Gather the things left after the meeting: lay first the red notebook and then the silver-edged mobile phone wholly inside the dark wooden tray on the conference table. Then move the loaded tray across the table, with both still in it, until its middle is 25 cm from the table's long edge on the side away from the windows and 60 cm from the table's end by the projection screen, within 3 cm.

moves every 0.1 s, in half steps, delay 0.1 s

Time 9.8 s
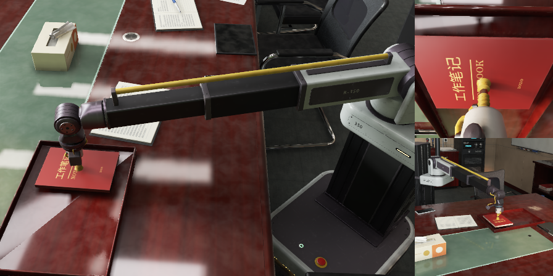C544 R420744464500600500598500522000e444694468

R500510500
R500506500
hold
hold
R500504500500500500530
R500498500
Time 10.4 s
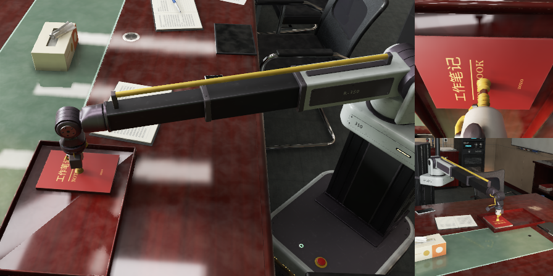C544 R420747463500600500598500522000e444696468

R502478501
R506454507
R520430522500500506500
R534420537497500513500
R553432557496500524500
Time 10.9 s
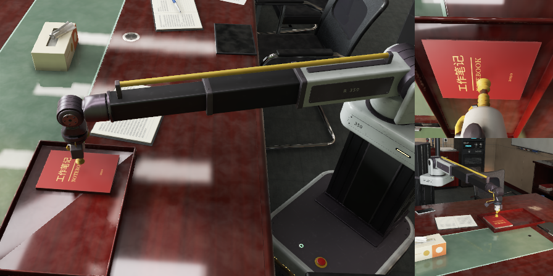C544 R422736466497600500598503522040e446688470

R565456572496502532500
R576480582497502536500
R576494582497502536500
R577500584499502535500
R577500584501502537500
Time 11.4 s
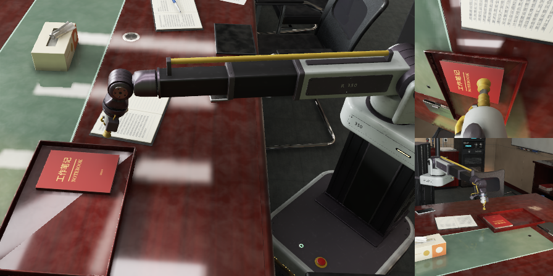C544 R440728486469595496593532520040e476681488

R577500584503504536500
R577500584503504536500
R577500584505504536500
R574500582506504533500
R574500582506504533500
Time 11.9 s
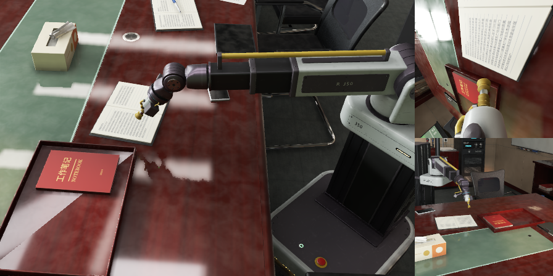C544 R460728508440580500578559519040e511687506

R577502584508504531500
R576500582511506520500
R576500582510506508500
R577500584511506501500
R574500582510508498500
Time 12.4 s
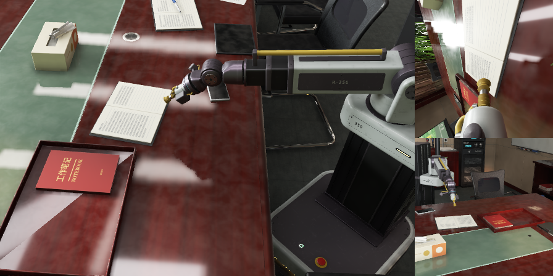C544 R478728528426567508567571521040e538692521

R575500584511508495500
R577502584510508491500
R577504584508506484500
R576508582504506476500
R576512582503508470500
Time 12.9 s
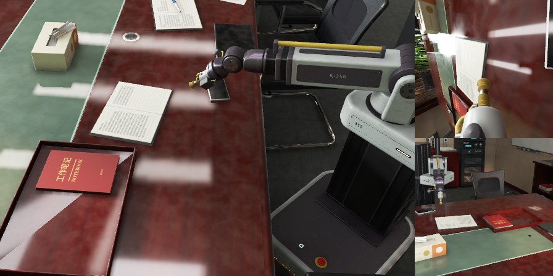C544 R498728549431571518573565522040e555691534

R574516581503506470500
R569518578501506473500
R565522572500504475500
R549518556500504482500
R534514539501502487500
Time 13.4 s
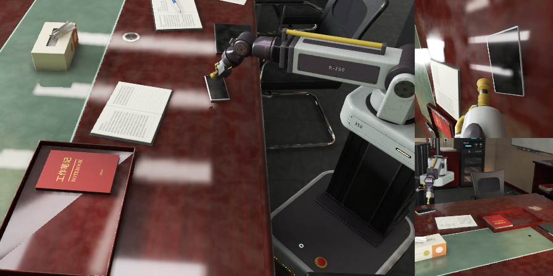C544 R519733572453586521588544519040e563689549

R517506518
R505502505
R500500500500500498500
hold
hold
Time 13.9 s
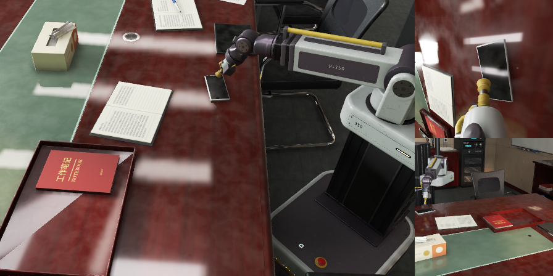C544 R522735575457588522590540519040e565689553

R500510498495500489460
R500522498488500476500
R498528500484500471500
R500530500484500469500
R500530500484500469500
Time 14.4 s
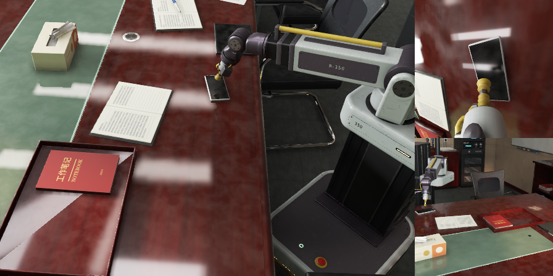C544 R522739575472595514595526516000e559690556

R500530500484500467500
R500528500484500467500
R500528500484500471500
R500528500491500482500
R500526500496500493500
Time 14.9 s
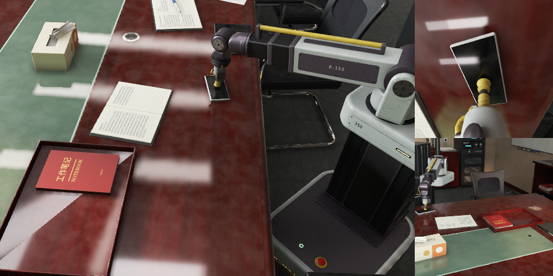C544 R522747575498600501599502514000e545694563

R500516500
R500508500
hold
R500506500
R500494500
R500480500
R500458500
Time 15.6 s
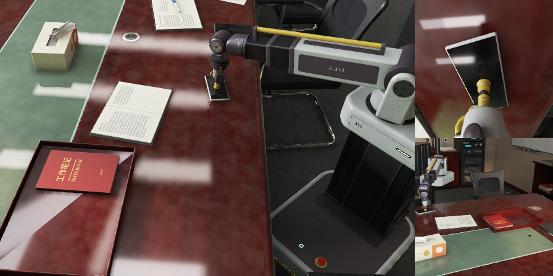C544 R522749575500600500599500514000e544696564

R500444500
R500444500
R500456500
R500474500
hold
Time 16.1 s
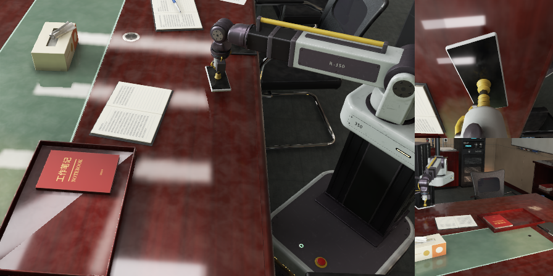C544 R522737575500600500599500514000e544686564

hold
hold
R487496481
R473492457
R458490432500496500500
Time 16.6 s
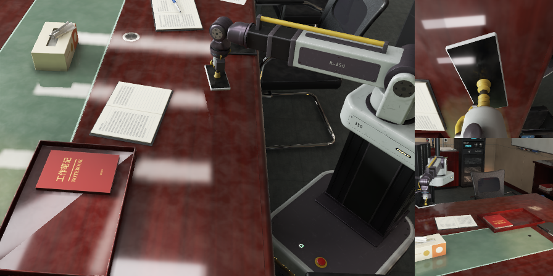C544 R520736573500600500599500514000e543685563

R448490416500490500500
R442490407500484500500
R441492403500480500500
R441496405500476500500
R441498405498474500500
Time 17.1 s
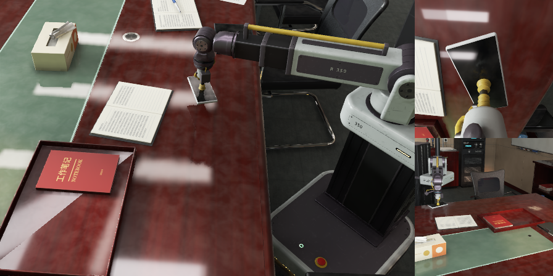C544 R506733550500600501596500526000e531684545

R441498403498472500500
R441498405500472500500
R441500403500472500500
R441500403498474500500
R441500405498474500500
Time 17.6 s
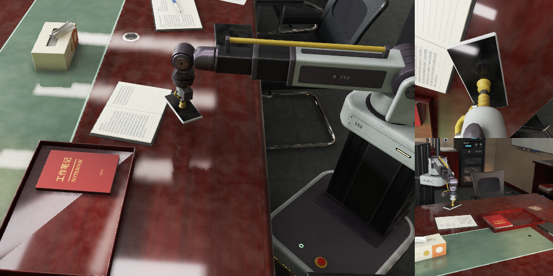C544 R490733525500600500587500550000e516683524

R441498405500474500500
R441498405500472500500
R441498405498472500500
R439500406498474500500
R441500405500474500500
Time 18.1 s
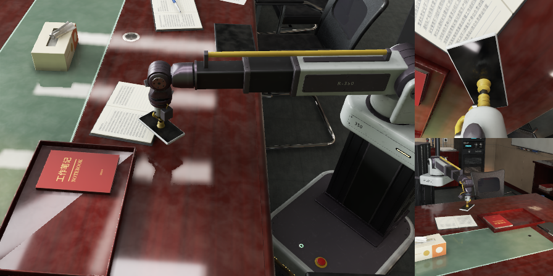C544 R475733500500600500572500569000e501684503

R441498403500472500500
R441498405500472500500
R439498404498474500500
R441498403498474500500
R441498403500472500500
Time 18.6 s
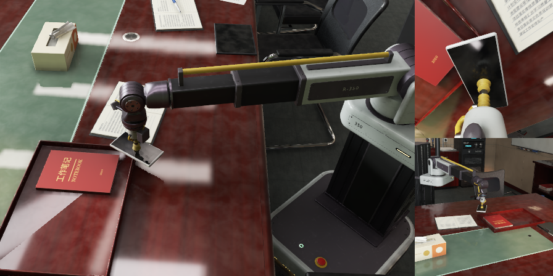C544 R459733474500600500553500585000e485684481

R441498403500472500500
R441498405500474500500
R442498407498474500500
R441498403498472500500
R439500404500472500500
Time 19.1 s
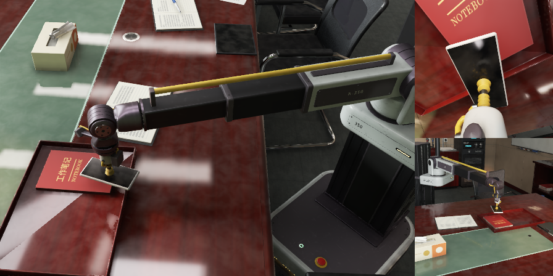C544 R443733449500600500530500595000e469684458

R441498403500474500500
R441498405500476500500
R441498403498480500500
R441502403500484502500
R442514407
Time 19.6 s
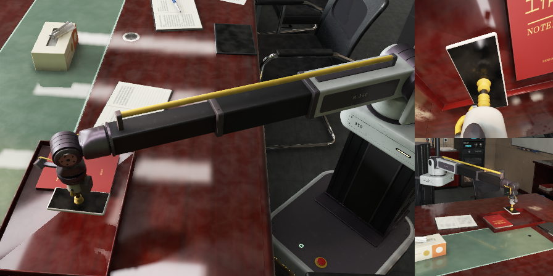C544 R429733427500600500511500599000e452684435

R448530416500496500500
R463550441
R480560468
R495552489
R499534496
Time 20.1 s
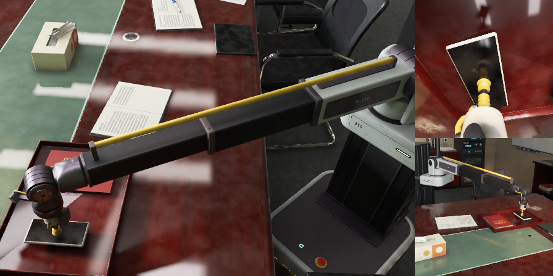C544 R418745408500600500506500600000e441693418

R500516500
hold
hold
R500500502500500500530
R500494502
R500478508
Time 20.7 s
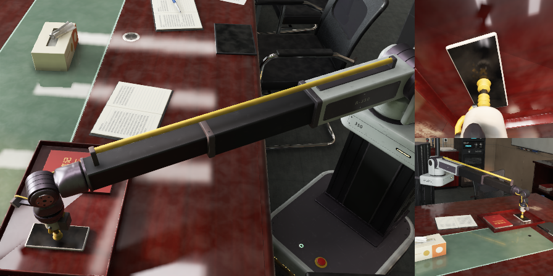C544 R418747408500600500506500600000e441697418

R500460518
R503464553
R503480586
R503496604
R504506598
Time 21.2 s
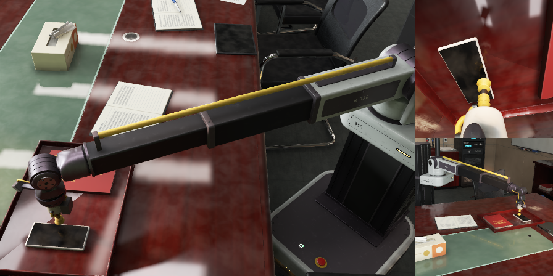C544 R418741418500600500506500600040e441691427

R502508576
R502506551
R500502525
R500500508
R500500500
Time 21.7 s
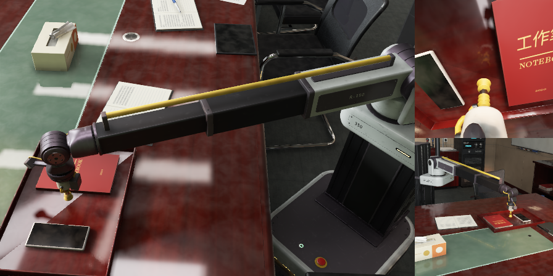C544 R419742436500600500506500600040e443692443

hold
R500502500500500500460
R500512500
R500522502
R500528502
R500530502
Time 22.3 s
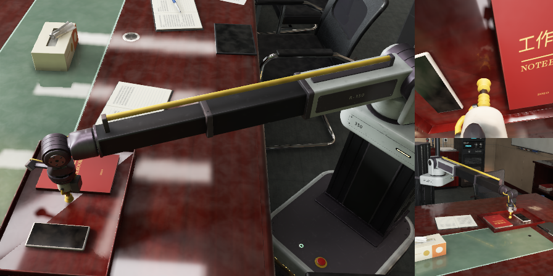C544 R419745436500600500506500600000e443694443

R500526500
R500520500
R500510500
hold
R500510500
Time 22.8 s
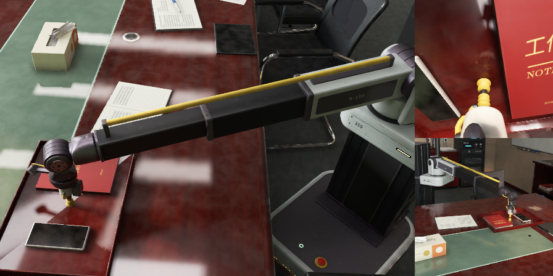C544 R419750436500600500506500600000e443699443

R502508500
R512504497
R523502494
R538500488
R548498484
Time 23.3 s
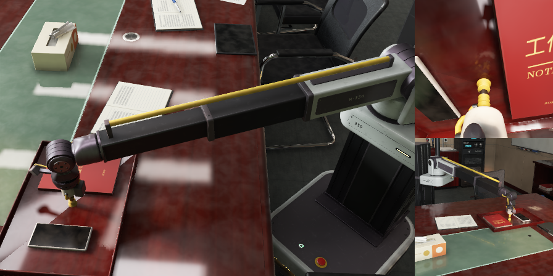C544 R421750436500600500506500600000e444699443

R561498481
R573498478
R579498478
R581498478
R581498476
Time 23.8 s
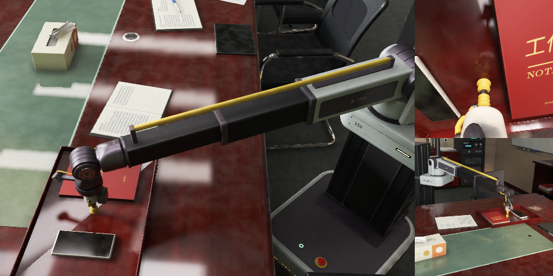C544 R439750430500600500506500600000e460699439

R581498476
R582498475
R582498475
R583500477
R581500476
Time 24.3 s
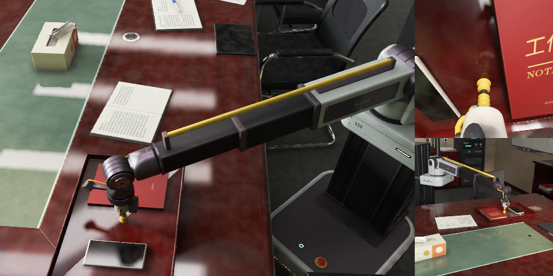C544 R460750424500600500507500600000e480698434

R582500475
R581500476
R581500478
R581500478
R577500477
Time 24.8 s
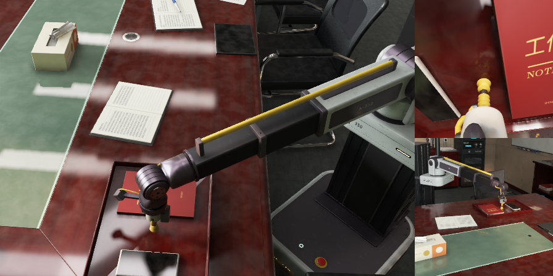C544 R481750418500600500506500600000e501698430

R571500478
R557500482
R548500486
R536500489
R525500494
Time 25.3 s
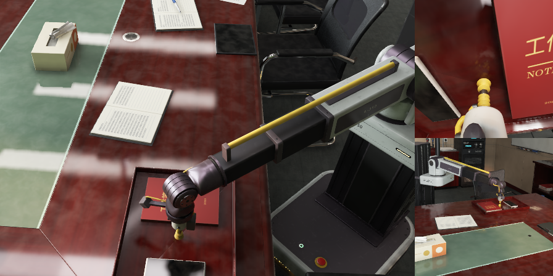C544 R497750413500600500506500600000e517698426

R514500497
hold
hold
R500496500500500500530
R500490500
R500474500
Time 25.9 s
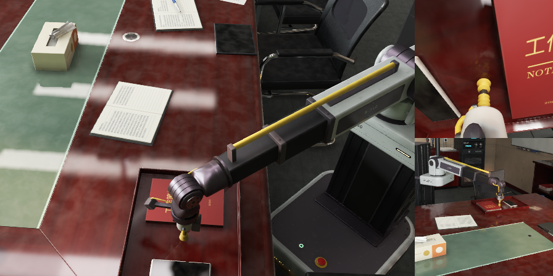C544 R499750413500600500506500600000e520698426

R500456500499500502500
R500448500493500512500
R502444501487500522500
R507440502483500529500
R507440504481500530500
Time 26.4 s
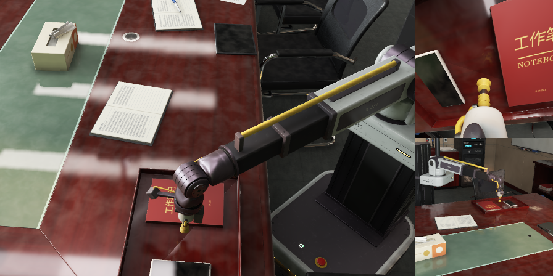C544 R499739413492600495506505600040e524689428

R508440506481500530500
R510442508481500530500
R515444509483500529500
R517444510483500529500
R517444512481500530500
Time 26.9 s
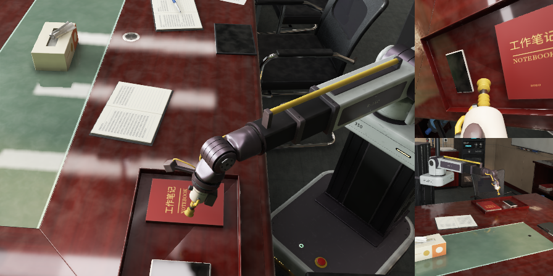C544 R502723414466592479502523597040e539679438

R517442512481500532500
R519444512481500532500
R519446510483500529500
R516454508484500525500
R512464507488500519500
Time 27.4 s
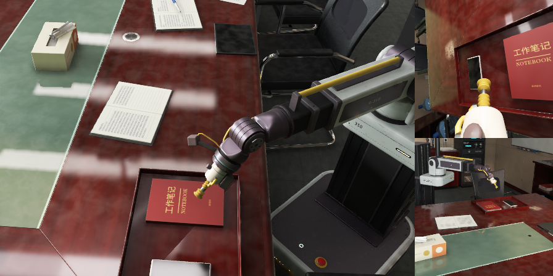C544 R507709417443575465494538592040e555673447

R505480505492500510500
hold
R500500500
hold
hold
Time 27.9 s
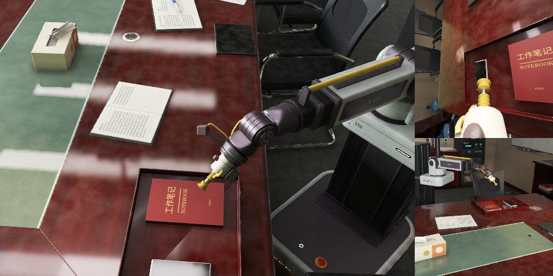C544 R508704418437567461490543590040e560672450

hold
hold
hold
hold
hold
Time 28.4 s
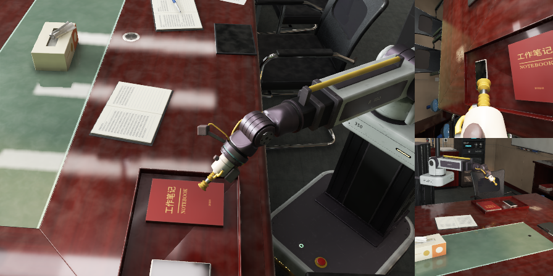C544 R508704418437567461490543590040e560672450

hold
hold
hold
hold
hold
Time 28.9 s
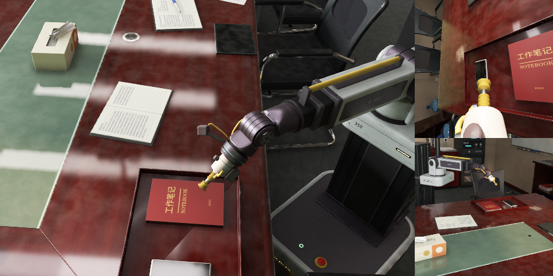C544 R508704418437567461490543590040e560672450

done
